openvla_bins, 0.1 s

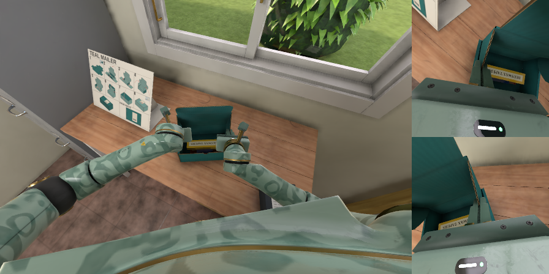R 96 -19 642, 3 -44 90, 100 7 1, 2. L -110 -12 634, -4 -8 100, 100 -8 4, 2. Base. Head -10 56. Camera 671, 0 -55 -83

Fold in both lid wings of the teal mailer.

128 133 132 143 128 128 1 128 133 131 143 128 128 0 128 128 128 128 128
